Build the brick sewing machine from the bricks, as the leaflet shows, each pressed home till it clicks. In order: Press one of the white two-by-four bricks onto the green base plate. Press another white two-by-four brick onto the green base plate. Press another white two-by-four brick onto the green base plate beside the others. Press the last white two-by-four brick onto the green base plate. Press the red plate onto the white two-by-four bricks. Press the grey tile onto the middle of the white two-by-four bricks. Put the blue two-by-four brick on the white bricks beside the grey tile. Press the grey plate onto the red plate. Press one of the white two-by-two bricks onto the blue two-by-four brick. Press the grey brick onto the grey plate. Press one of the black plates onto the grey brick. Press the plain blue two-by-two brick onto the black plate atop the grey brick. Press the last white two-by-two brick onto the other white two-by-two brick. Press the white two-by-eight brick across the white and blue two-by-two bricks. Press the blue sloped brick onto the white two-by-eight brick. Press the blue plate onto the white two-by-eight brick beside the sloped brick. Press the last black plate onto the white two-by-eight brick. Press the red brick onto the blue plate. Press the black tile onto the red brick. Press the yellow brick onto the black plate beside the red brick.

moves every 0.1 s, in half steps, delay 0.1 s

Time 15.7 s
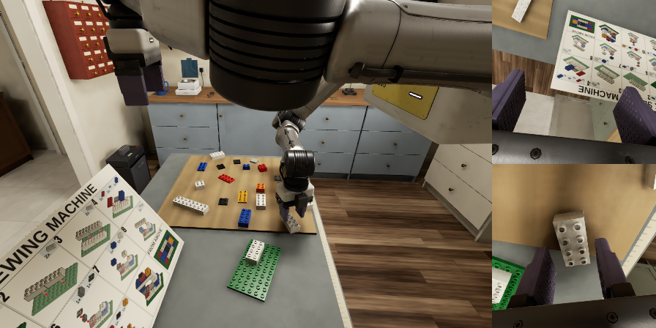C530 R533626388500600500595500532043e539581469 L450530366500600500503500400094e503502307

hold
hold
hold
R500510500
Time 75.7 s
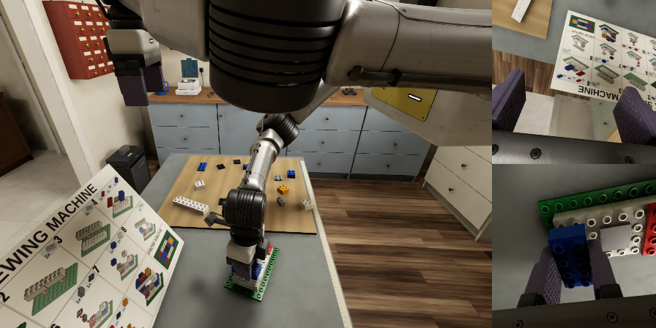C530 R498625341500600500539500592031e522567419 L450531366500600500503500400094e503503307

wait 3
R500500500
hold
hold
R500508500500498500500
R500514500
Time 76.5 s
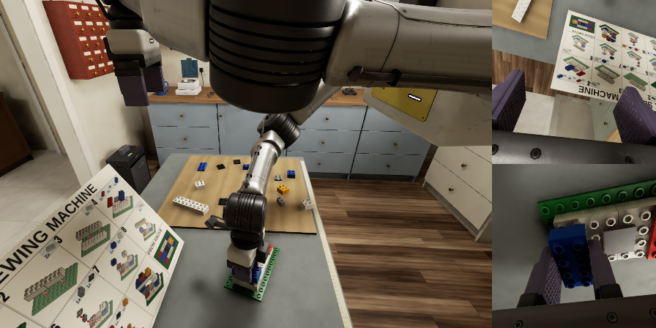C530 R499627341500600500539500592031e522568418 L450531366500600500503500400094e503503307

R500512500
R500506500
R502502500
R504502500
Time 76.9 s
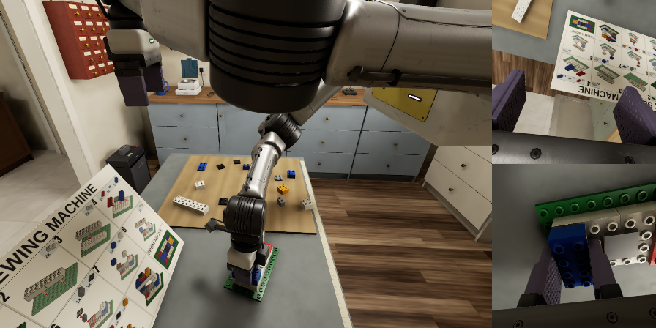C530 R499629341500600500538500593031e523568417 L450531366500600500503500400094e503503307

R502502502
R498502504
R496502502
R494502499
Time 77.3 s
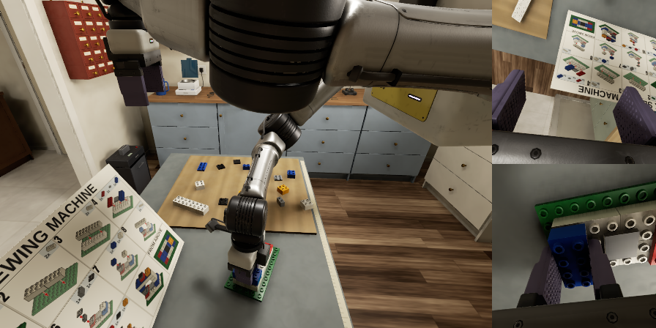C530 R499629341500600499538501593031e523569418 L450531366500600500503500400094e503503307

R500502496
R504500498
R504502500
R500506502
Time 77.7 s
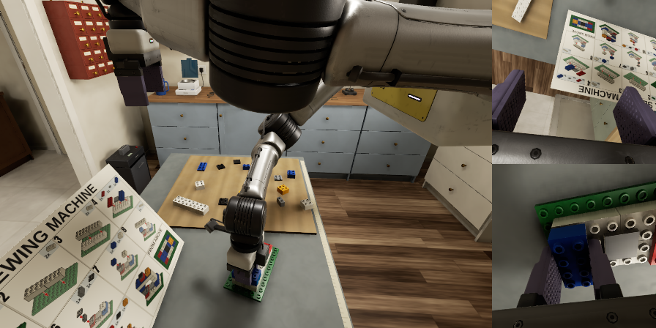C530 R499629340500600500538500593031e523568417 L450531366500600500503500400094e503503307

R498510502
R498514502
R498520502
R498522502
R500520502
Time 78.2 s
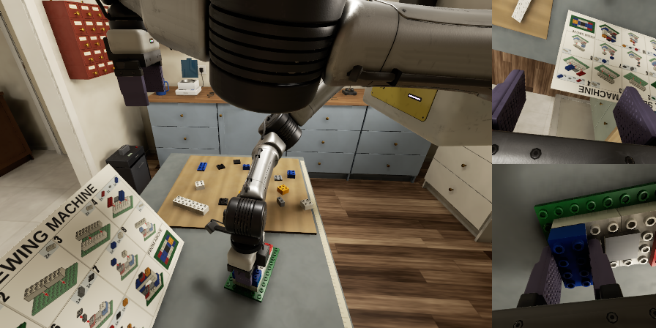C530 R499630340500600499538500593031e523569417 L450531366500600500503500400094e503503307

hold
hold
R500510502
R500502500500500500510
R500500500500500500509
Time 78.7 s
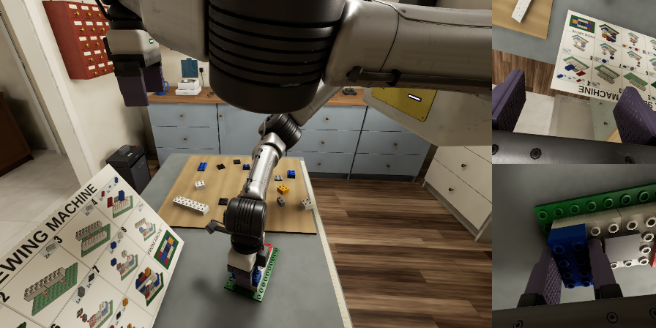C530 R499630340500600500538500593031e523569417 L450531366500600500503500400094e503503307

hold
hold
hold
hold
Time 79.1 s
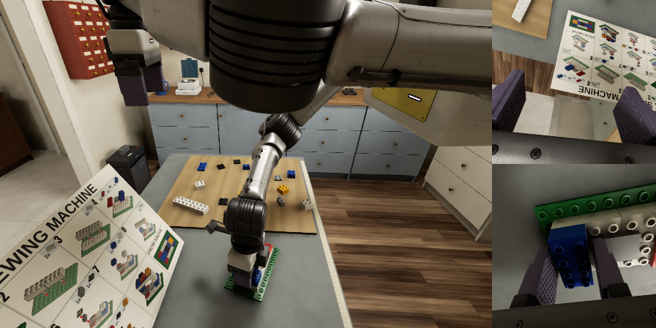C530 R499630340500600500538500593040e523569417 L450531366500600500503500400094e503503307

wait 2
R500484500
R500468504500500500504
R505456522
R512452545502498500500
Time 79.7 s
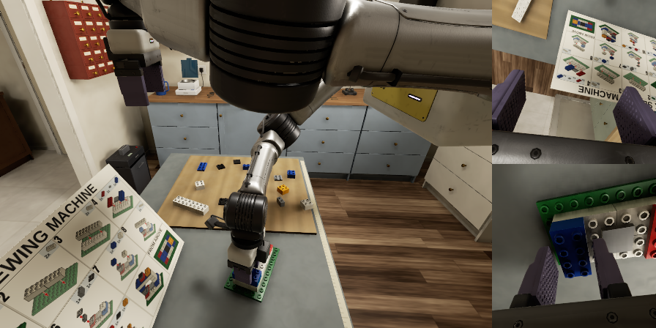C530 R499625341500600499538501593040e522568418 L450531366500600500503500400094e503503307

R521460574502494500500
R526472594500490500500
R529482607500488500500
R531488609502488500500
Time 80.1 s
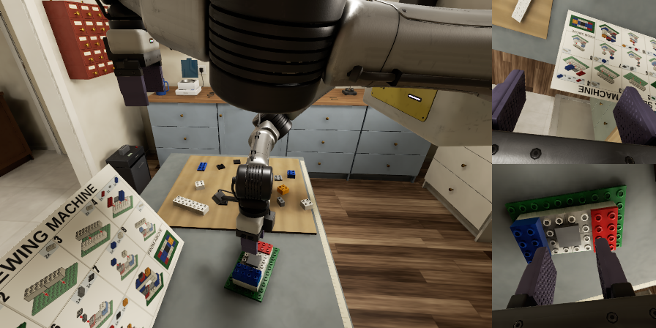C530 R503617357499600499533501594044e519569434 L450531366500600500503500400094e503503307

R531492607502488498500
R531494607500488498500
R531496609500486498500
R531500609502486500500
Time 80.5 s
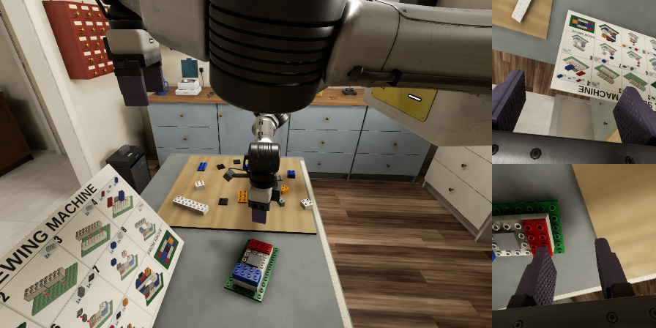C530 R509615377499600499526501597044e521568458 L450531366500600500503500400094e503503307

R531502607502488500500
R533502607500488498500
R531504609500486498500
R531506607502486500500
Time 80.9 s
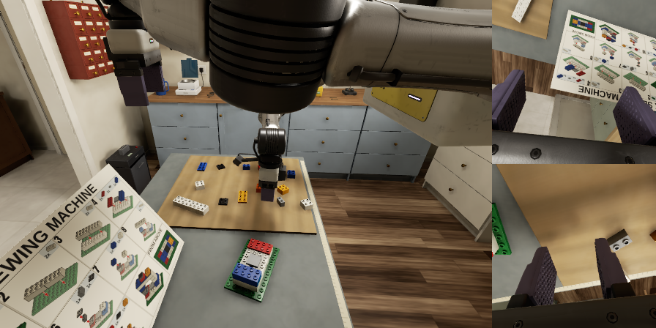C530 R516615402500600499515501599044e527565481 L450531366500600500503500400094e503503307

R529508605502488500500
R531508605500488500500
R531512607500488498500
R531514607500488498500
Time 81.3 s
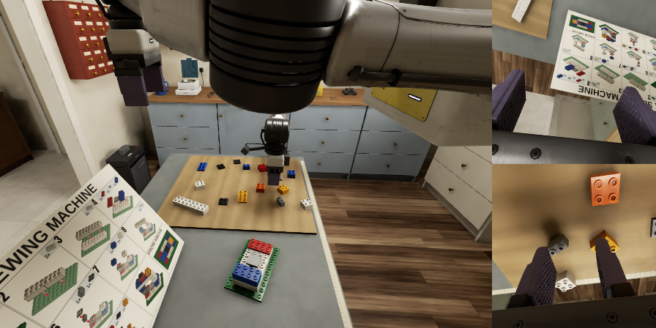C530 R522617425499600500506500600044e537557501 L450531366500600500503500400094e503503307

R528518601500488500500
R528522595500490500500
R524526580500492500500
R518526562
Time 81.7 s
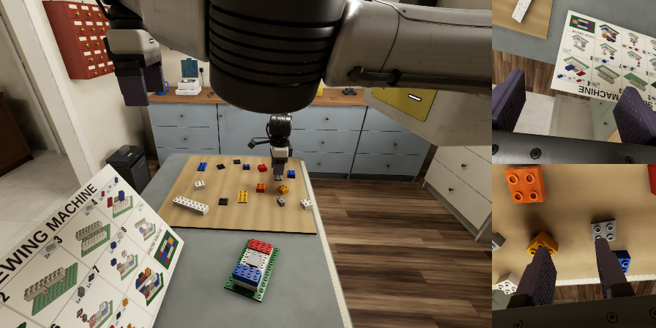C530 R528621446500600500498500600044e551548518 L450531366500600500503500400094e503503307

R511526539
R507524521
R501514510
R500504502
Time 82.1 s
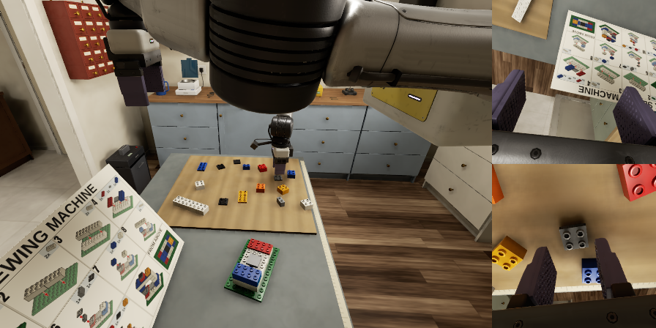C530 R531626454500600500497500600044e558544522 L450531366500600500503500400094e503503307

hold
hold
hold
R500512500
R500524500
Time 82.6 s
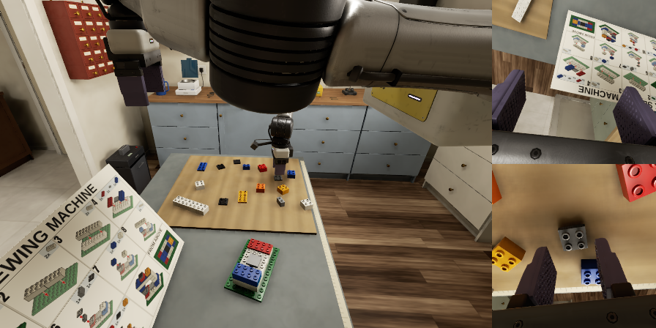C530 R531626454500600500497500600044e558544522 L450531366500600500503500400094e503503307

R500532498500502500500
R500536498
R500532500
R502522500
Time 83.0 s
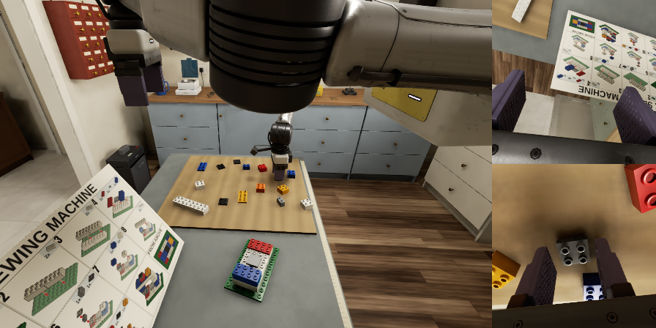C530 R530634454500600500498500600044e557547520 L450531366500600500503500400094e503503307

R500510500
R500504500
hold
R500500500500500500460
R500500500500500500460
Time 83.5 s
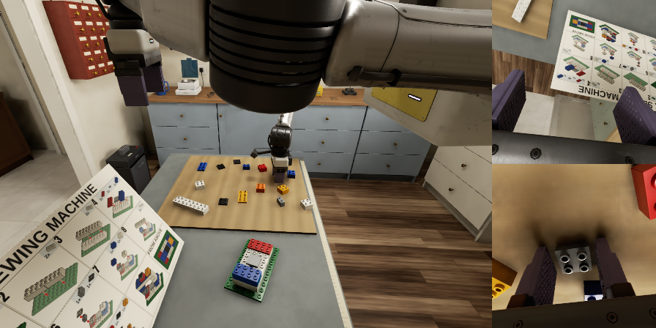C530 R530636453500600500498500600044e557549520 L450531366500600500503500400094e503503307

R500500500500500500460
R500500500500500500460
hold
hold
